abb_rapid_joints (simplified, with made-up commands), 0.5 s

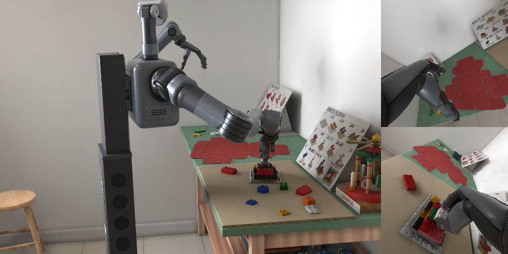R joints 35 59 -54 117 70 -50 -13, 498 -87 90, -1 1 -100, 35 93 1, 25, tips 17 25 123, 25 67 124, 6 67 124, -13 42 56. L joints -28 73 70 126 93 -96 15, 363 486 447, 0 0 -100, -100 0 0, 96, tips 17 13 122, 29 -106 123, 6 -107 125, -18 -107 121. Torso joints 680. Base. Camera -284 -1769 629, 26 94 -21, 96 -27 -3
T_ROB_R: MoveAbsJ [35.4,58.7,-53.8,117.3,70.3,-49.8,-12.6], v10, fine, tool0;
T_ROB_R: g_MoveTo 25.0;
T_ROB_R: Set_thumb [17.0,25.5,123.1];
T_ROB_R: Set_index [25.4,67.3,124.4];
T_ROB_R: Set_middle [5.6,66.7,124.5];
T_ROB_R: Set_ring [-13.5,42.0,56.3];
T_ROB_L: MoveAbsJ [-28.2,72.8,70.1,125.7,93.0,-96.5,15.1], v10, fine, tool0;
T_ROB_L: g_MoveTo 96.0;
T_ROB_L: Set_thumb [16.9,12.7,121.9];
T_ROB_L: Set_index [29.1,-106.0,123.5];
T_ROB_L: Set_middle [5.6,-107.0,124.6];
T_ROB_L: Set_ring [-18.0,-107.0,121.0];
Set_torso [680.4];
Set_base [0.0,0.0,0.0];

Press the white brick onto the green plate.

T_ROB_R: MoveAbsJ [34.6,57.1,-55.1,114.9,69.1,-48.4,-13.9], v30, fine, tool0;
T_ROB_R: g_MoveTo 10.3;
T_ROB_R: Set_thumb [22.1,64.1,106.3];
T_ROB_R: Set_index [23.9,48.1,118.2];
T_ROB_R: Set_middle [5.6,46.5,115.4];
T_ROB_R: Set_ring [-13.3,41.7,57.1];
T_ROB_L: MoveAbsJ [-28.2,73.3,69.5,125.3,92.8,-96.0,15.2], v10, fine, tool0;
